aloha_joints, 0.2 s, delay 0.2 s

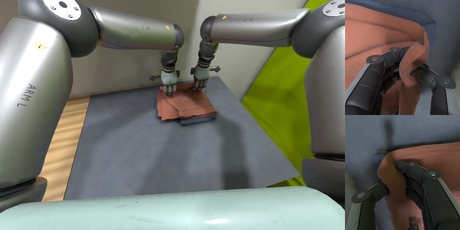R joints 115 19 -125 73 -67 26 -46, 673 -172 75, 10 2 -99, -98 -16 -10, 3, tips 0 -16 144, 23 -3 144, 0 5 148, -23 -1 145. L joints 118 -6 -129 66 -61 36 -7, 639 -4 73, 8 2 -100, 98 17 8, 4, tips 0 18 143, 23 6 144, 0 -4 147, -23 1 145. Torso joints 591. Base. Head -3 52. Camera 136 3 512, 61 -4 -79, -5 -100 1
[2.052, -0.110, -2.259, 1.153, -1.063, 0.636, -0.115, 0.03, 0.000, 0.018, 0.143, 0.023, 0.006, 0.144, 0.000, -0.004, 0.147, -0.023, 0.001, 0.145, 2.010, 0.338, -2.176, 1.267, -1.164, 0.459, -0.806, 0.02, 0.000, -0.016, 0.144, 0.023, -0.003, 0.144, 0.000, 0.005, 0.148, -0.023, -0.001, 0.145, 0.591, 0.000, 0.000, 0.000, -0.051, 0.908]

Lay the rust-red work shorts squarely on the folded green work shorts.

[1.966, -0.187, -2.322, 0.913, -1.124, 0.787, -0.266, 0.00, 0.000, 0.001, 0.135, 0.023, 0.012, 0.141, 0.000, 0.010, 0.141, -0.023, 0.009, 0.140, 1.952, 0.199, -2.259, 1.015, -1.209, 0.625, -0.928, 0.00, 0.000, 0.004, 0.135, 0.023, -0.008, 0.141, 0.000, -0.011, 0.140, -0.023, -0.008, 0.141, 0.592, 0.000, 0.000, 0.000, -0.051, 0.906]
